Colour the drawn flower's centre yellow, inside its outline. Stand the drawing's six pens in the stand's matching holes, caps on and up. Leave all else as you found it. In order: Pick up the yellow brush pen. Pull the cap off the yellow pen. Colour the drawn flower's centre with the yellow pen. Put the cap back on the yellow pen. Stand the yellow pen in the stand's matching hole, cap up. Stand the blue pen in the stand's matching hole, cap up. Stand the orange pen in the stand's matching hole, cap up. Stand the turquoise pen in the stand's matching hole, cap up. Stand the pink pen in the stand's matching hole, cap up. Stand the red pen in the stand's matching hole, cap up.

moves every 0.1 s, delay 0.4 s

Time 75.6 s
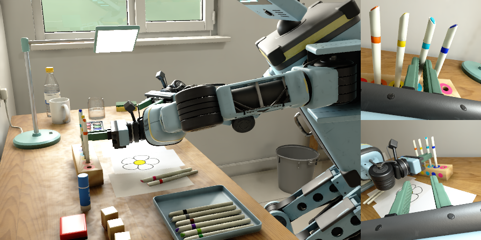C517 R469582560451506413413500549035e564611625 L428587507402502479479500598010e511554455

hold
hold
hold
hold
L500500500500500500514
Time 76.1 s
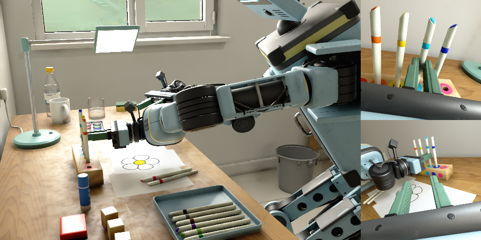C517 R469582560451506413413500549035e564611625 L428587507402502479479500598010e511554455

hold
hold
hold
hold
hold
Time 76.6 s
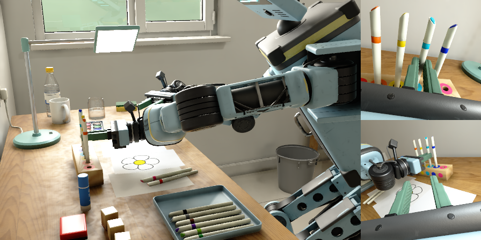C517 R469582560451506413413500549035e564611625 L428587507402502479479500598011e511554455

hold
hold
hold
hold
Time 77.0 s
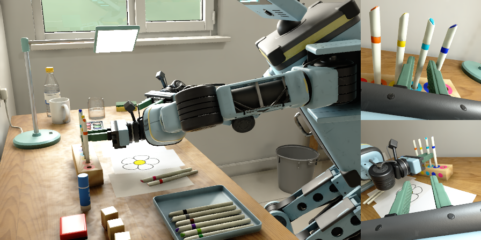C517 R469582560451506413413500549035e564611625 L428587507402502479479500598024e511554455

hold
hold
L505499501
L512499502501500499500
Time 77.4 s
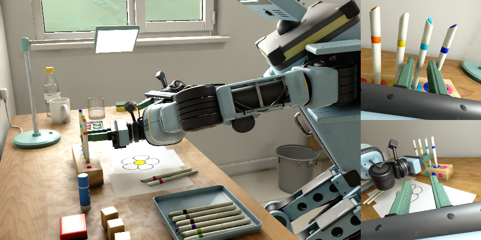C517 R469582560451506413413500549035e564611625 L428587507402502479479500598024e511554455

L520497504502499495500
L527497505504498489500
L532497505508496481500
L535498504511494474500
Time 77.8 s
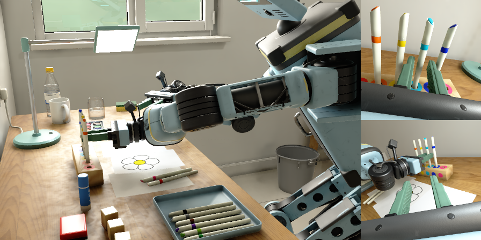C517 R469582560451506413413500549035e564611625 L429587507402502479479500598024e511554454

L537502499513493468500e502488488
L540509492514492466497e504491483
L543514485515492465500
L546519479515492465500
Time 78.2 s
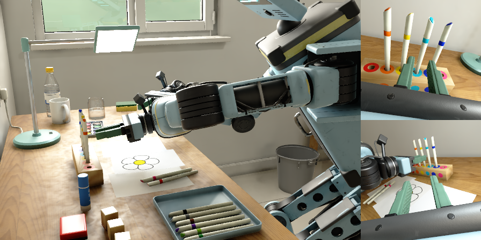C517 R469582560451506413413500549035e564611625 L440586509405520477476497597024e511552451

L546520477515492465500
L547520476514492465500
L546518477514493466500
L544518479514493468497
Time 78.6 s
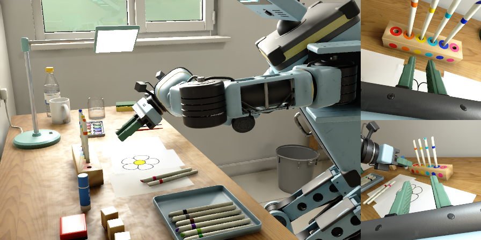C517 R469582560451506413413500549035e564611625 L457589506428566477463492593021e513549444

L535519484511494474497
L523520489507496482500e511508486
L512517495504498490500
L504512498
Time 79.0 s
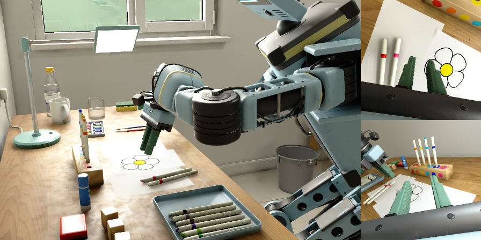C517 R469582560451506413413500549035e564611625 L477597496472595489450495587021e520553430

L501507499
hold
L500500500
hold
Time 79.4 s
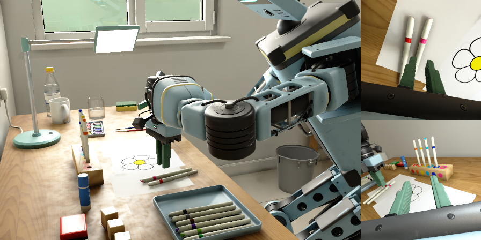C517 R469582560451506413413500549035e564610625 L488605491499600500444499583018e525556423

hold
hold
hold
hold
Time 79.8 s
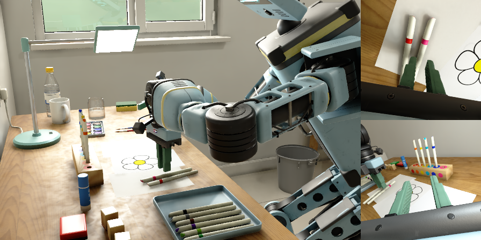C517 R469582560451506413413500549035e564610625 L488607491500600500444500583018e525557423

L500503500500502500500
L500507500500504500500
L500509500500504500500
L500510501
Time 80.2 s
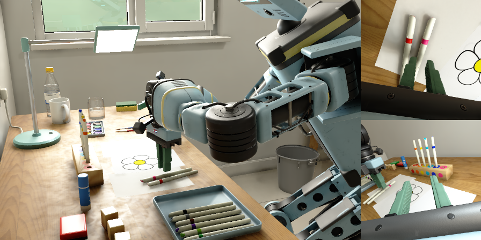C517 R469582560451506413413500549035e564610625 L488607491500600500444500583018e525557423

L500509500500501500500
L500508500
hold
L500502500
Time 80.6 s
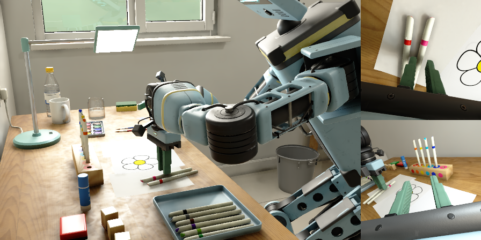C517 R469582560451506413413500549035e564610625 L488609491500600500448500585018e525558423

L500500500500500500482
hold
hold
hold
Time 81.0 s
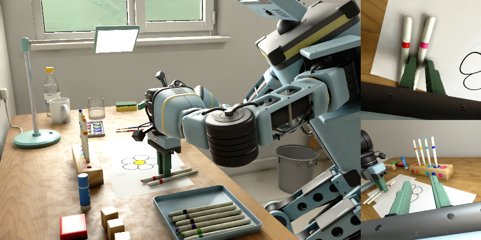C517 R469582560451506413413500549035e564610625 L488612491500600500449500586018e525560424

hold
hold
L500496500
L499491501499500501500
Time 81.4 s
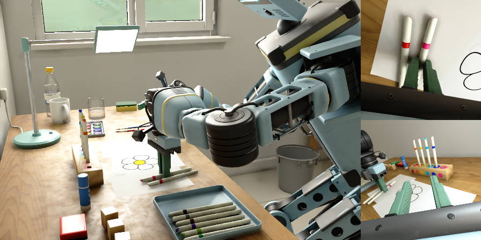C517 R469582560451506413413500549035e564610625 L488612491500600500449500586010e525560424

L495484503498501504500
L490479507497502508500
L482478512494503515500
L475479517492504521500
L472480520490504524500
L471479521490504526500
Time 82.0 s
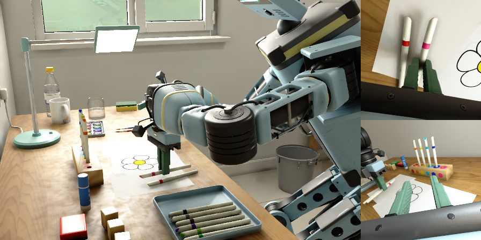C517 R469582560451506413413500549035e564610625 L487608492497600499449500586010e525558424

L470478521490505527500e486487525
L470478521490505526500e487487526
L471477522490505526500e488488528
L471477522490505526500
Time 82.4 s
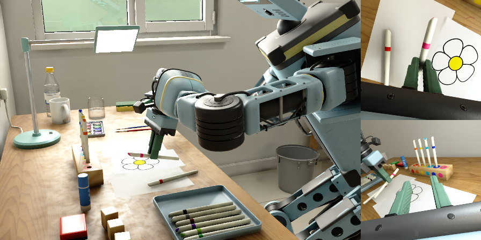C517 R469582560451506413413500549035e564610625 L478599498470595489454496589010e519554432

L471478522490505526500
L472480523490505527500
L473483523490505527500
L474484523490505526500
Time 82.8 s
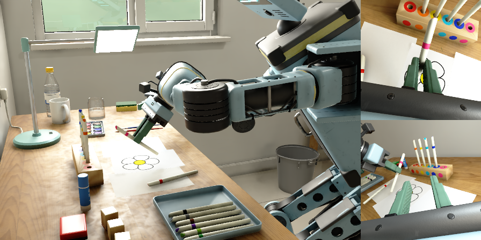C517 R469582560451506413413500549035e564611625 L465589507435573479463494593010e513548443

L475486522491504525500
L478488521492504523500
L484491516493504518500
L490493510495503511500
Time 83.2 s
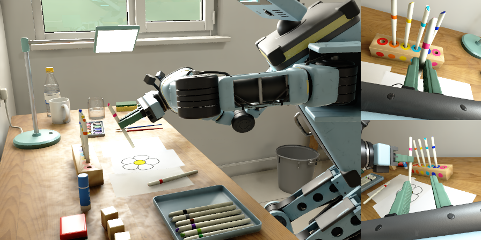C517 R469582560451506413413500549035e564611625 L453581517411539475471495596010e510546455

L495497505498501505500
hold
hold
L500500499500500500500
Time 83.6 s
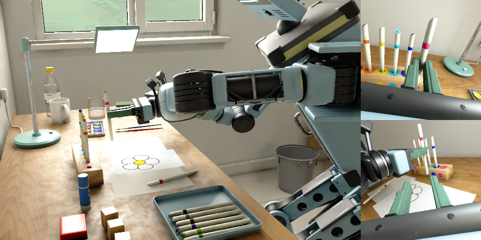C517 R469582560451506413413500549035e564611625 L443575526403505478478499598010e508547466

L499500499
L493501498
L485501497
L476502495500500499500e500498501
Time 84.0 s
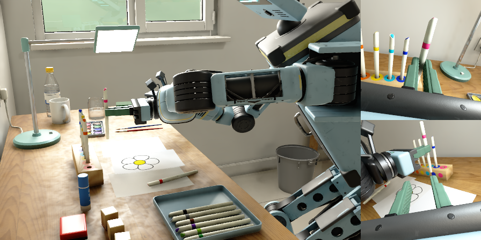C517 R469582560451506413413500549035e564611625 L442575527402500479479500598010e508548468

L470503494501500498500e500498502
L469503493e500500502
L472504493
L479504495500501499500
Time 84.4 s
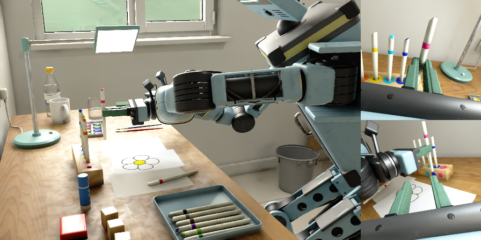C517 R469582560451506413413500549035e564611625 L439575526402500479479500598010e508548468

L487505497
L494506499
L498507500
L499510500
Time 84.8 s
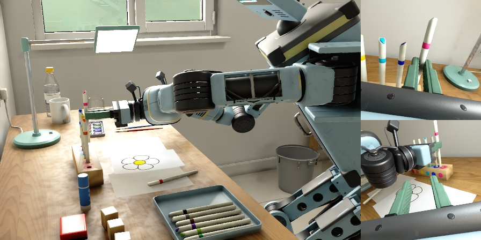C517 R469582560451506413413500549035e564611625 L426576523402502478478500598010e508548469

L500514500
L500517500
L500517500
L500513500
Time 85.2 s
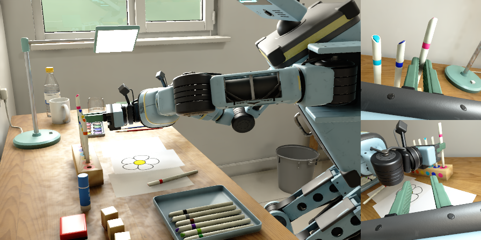C517 R469582560451506413413500549035e564611625 L422579523402503479479500598010e508550470

L500507500
L500503500
hold
hold
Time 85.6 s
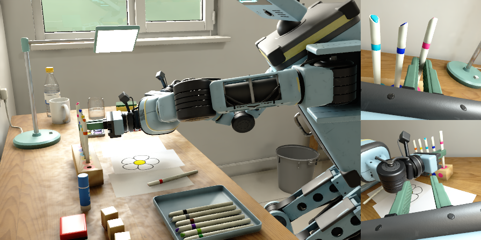C517 R469582560451506413413500549035e564611625 L422585523402503479479500598010e509554471

hold
hold
hold
hold
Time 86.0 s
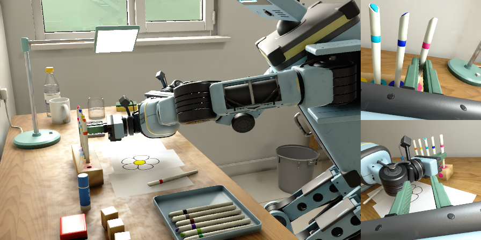C517 R469582560451506413413500549035e564611625 L422587523402503479479500598010e509555472

hold
hold
hold
hold
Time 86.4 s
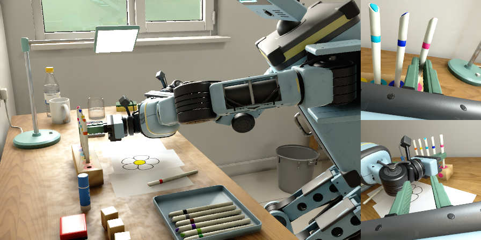C517 R469582560451506413413500549035e564611625 L422587523402503479479500598010e509555472

hold
hold
hold
L500500500500500500514
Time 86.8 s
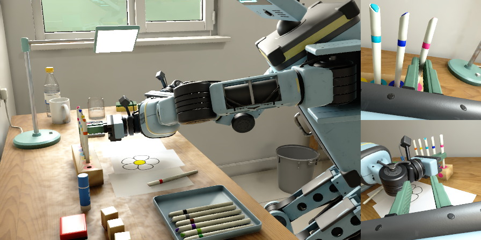C517 R469582560451506413413500549035e564611625 L422587523402503479479500598010e509555472

hold
hold
hold
hold
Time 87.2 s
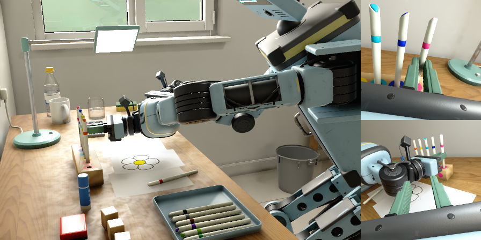C517 R469582560451506413413500549035e564611625 L422587523402503479479500598010e509555472

hold
hold
hold
hold
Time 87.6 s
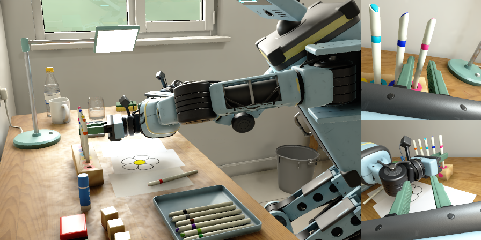C517 R469582560451506413413500549035e564611625 L422587523402503479479500598024e509555472

hold
hold
hold
L501500500
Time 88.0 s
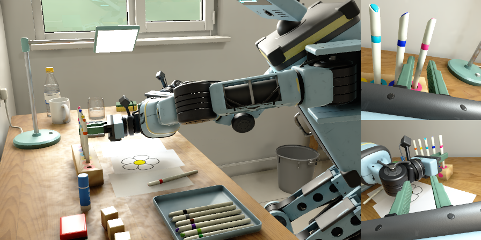C517 R469582560451506413413500549035e564611625 L422587523402503479479500598024e509555472

L505499501
L511498502500499499500
L519498504502499496500
L525497505504498491500e499490493
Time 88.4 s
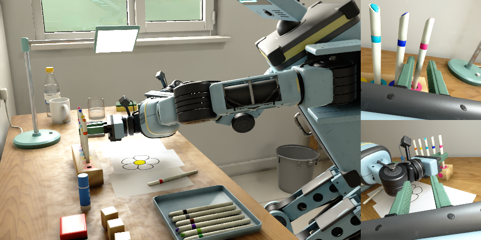C517 R469582560451506413413500549035e564611625 L422587523402503479479500598024e509555472

L530496505507496483500e499486491
L532497504509495476500e499487490
L534501499511494473500e500489485
L536504492512494472500
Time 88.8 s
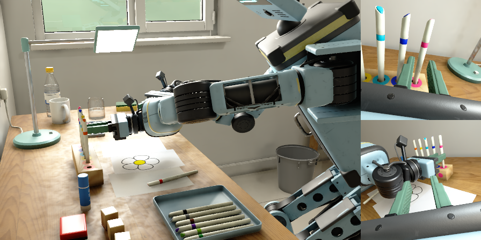C517 R469582560451506413413500549035e564611625 L427587524403506478478499598024e509555470

L537508480511494473500
L539512471510494474500
L540514467510495475500
L540514467510495475500
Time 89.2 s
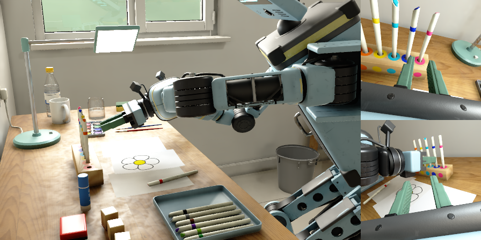C517 R469582560451506413413500549035e564610625 L441586525411538475471495596024e509549466

L541514466510494475500
L541514466510494476500e515505461
L541514466510495476500e518505460
L541512466510495476500e521506460
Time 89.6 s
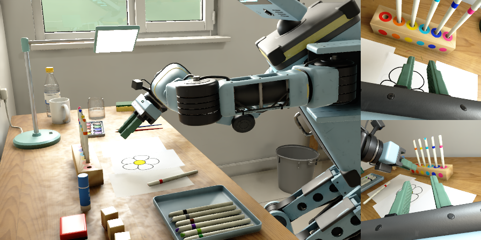C517 R469582560451506413413500549035e564610625 L457590514434572478462492592024e511550451

L540512467510495476500e523507463
L537513471509495478500e523507467
L529515478507496483500
L520517485504497488500
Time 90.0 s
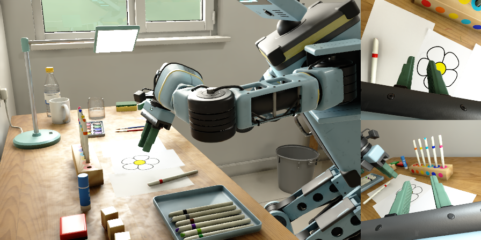C517 R469582560451506413413500549035e564611625 L475596500464593487453494588024e518552434

L510514492
L503511497501499498500
L500506500
hold
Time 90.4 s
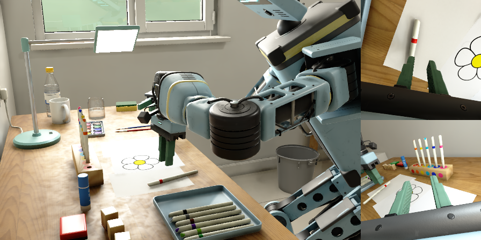C517 R469582560451506413413500549035e564611625 L491602488494600498446499584024e527555420

hold
hold
L500503499
L500506499
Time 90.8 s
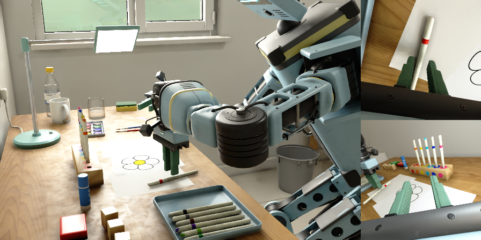C517 R469582560451506413413500549035e564611625 L493607486500600500445500583024e529557418

L500509500
L500509500500501500500
L500509500
L500508500
L500505500
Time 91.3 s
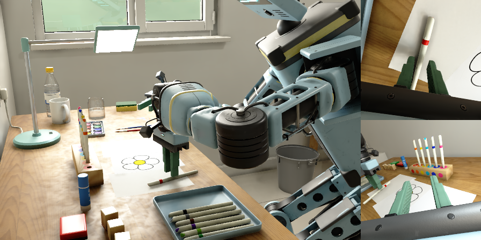C517 R469582560451506413413500549035e564611625 L493608486500600500445500583024e530558418

hold
hold
L500500500500500500476
hold
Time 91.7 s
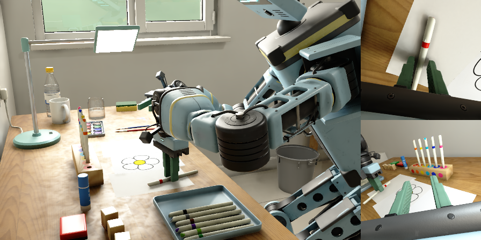C517 R469582560451506413413500549035e564611625 L493612486500600500445500584024e530560418

hold
hold
hold
hold
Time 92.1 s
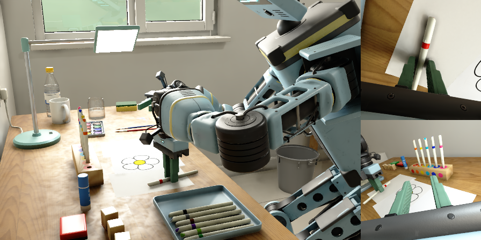C517 R469582560451506413413500549035e564611625 L493612486500600500445500584014e530560418

L500496500
L499490500499500501500
L496484500498500504500
L492480500497502508500
L486479500494503515500
L480479499491504521500
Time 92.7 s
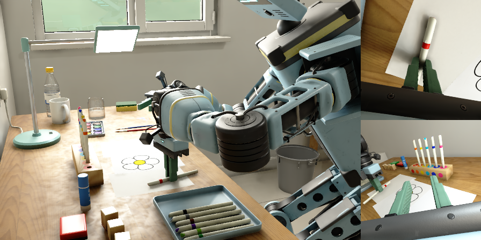C517 R469582560451506413413500549035e564611625 L493612486500600500445500584010e530560418

L477480500490505524500
L476479500490505525500
L476478500489505526500e494490505
L477479500489506526500
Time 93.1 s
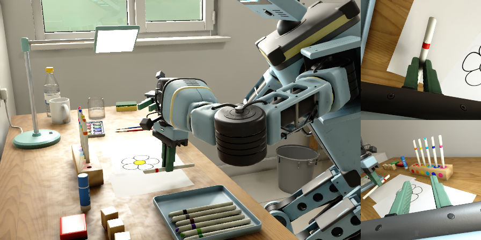C517 R469582560451506413413500549035e564611625 L490604485487599495447498585010e528556419

L477478501489506526500
L477477501490505526500
L477478501490505526500
L477480501489505526500
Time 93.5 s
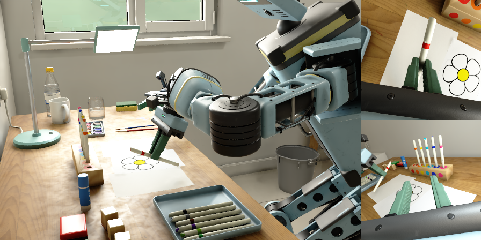C517 R469582560451506413413500549035e564611625 L479594485452586482455493589010e526552421

L478483502489505526500
L479485502489506526500
L480487502490506525500e498502504
L483487502491505523500
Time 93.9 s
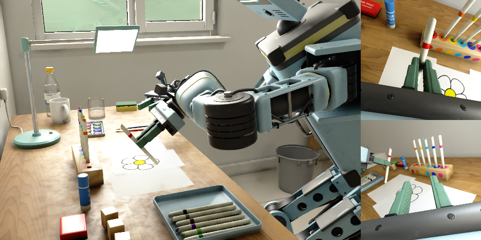C517 R469582560451506413413500549035e564611625 L470585486422558476466493594010e524551423

L488490503493504518500
L492494502495502512500
L496497501498501506500
hold
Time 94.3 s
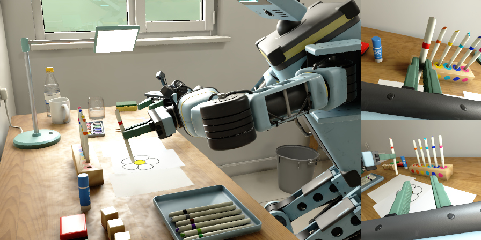C517 R469582560451506413413500549035e564611625 L461578486405521476475497597010e523552425

hold
hold
hold
L493500498
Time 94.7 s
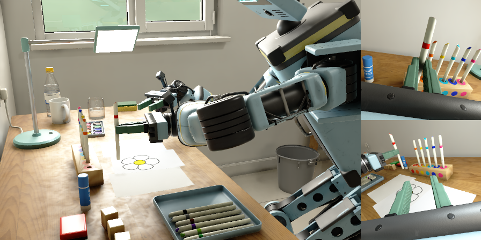C517 R469582560451506413413500549035e564611625 L457575487402500479479500598010e522553426

L485501496500500499500
L476502494
L469502493500500498500
L468502494e497496504
L471502494e497495504
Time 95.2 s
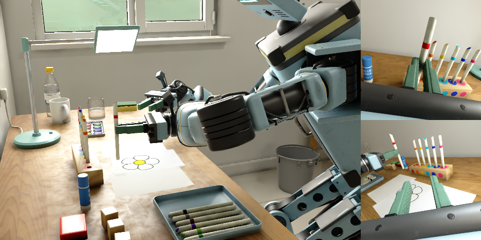C517 R469582560451506413413500549035e564611625 L456575487402500479479500598010e522553426

L479504495501501499500
L487505497
L494506498
L498507500
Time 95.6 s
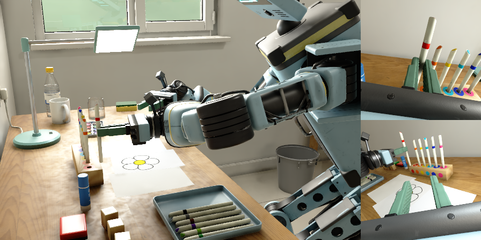C517 R469582560451506413413500549035e564611625 L444576484402502479479500598010e522552427

L500510500
L500514500
L500516500
L500517500
